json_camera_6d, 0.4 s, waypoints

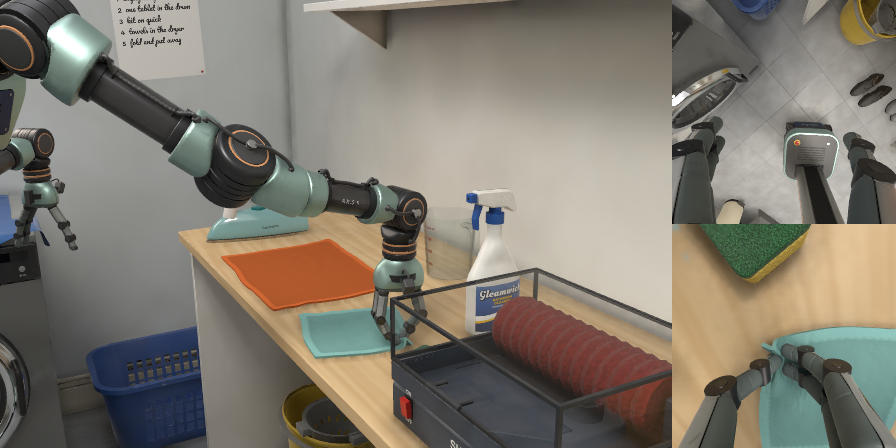R 110 198 1285, 0 96 26, -98 5 -19, 0, tips 0 -11 145, 12 5 147, -12 5 147. L -682 42 1684, 3 96 26, 94 6 -33, 126, tips 0 75 145, 12 -74 147, -12 -74 147. Camera 1352, -3 -96 -26
{"right": {"position": [0.110, 0.198, 1.285], "rotation": [0.194, 0.258, -0.946, -0.981, 0.052, -0.187], "gripper": 0.000, "thumb": [0.000, -0.011, 0.145], "index": [0.012, 0.005, 0.147], "middle": [-0.012, 0.005, 0.147]}, "left": {"position": [-0.682, 0.042, 1.684], "rotation": [0.337, -0.257, 0.906, 0.941, 0.062, -0.333], "gripper": 0.126, "thumb": [0.000, 0.075, 0.145], "index": [0.012, -0.074, 0.147], "middle": [-0.012, -0.074, 0.147]}}

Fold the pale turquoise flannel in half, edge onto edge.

{"right": {"position": [0.106, 0.181, 1.279], "rotation": [0.194, 0.259, -0.946, -0.981, 0.068, -0.183], "gripper": 0.000, "thumb": [0.000, -0.004, 0.143], "index": [0.012, -0.002, 0.145], "middle": [-0.012, 0.000, 0.145]}, "left": {"position": [-0.681, 0.042, 1.684], "rotation": [0.337, -0.257, 0.906, 0.941, 0.062, -0.333], "gripper": 0.126, "thumb": [0.000, 0.075, 0.145], "index": [0.012, -0.074, 0.147], "middle": [-0.012, -0.074, 0.147]}}
